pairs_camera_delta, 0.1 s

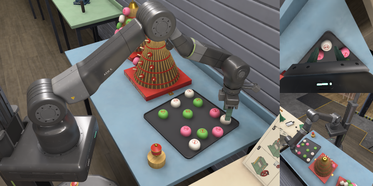R 366 83 1118, 6 76 65, -13 65 -75, 52. Base. Camera 864, -6 -76 -65

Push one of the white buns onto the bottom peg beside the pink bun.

position x=+1 y=+9 z=+6 | base forward=+0 left=+0 turn_left=+0.0
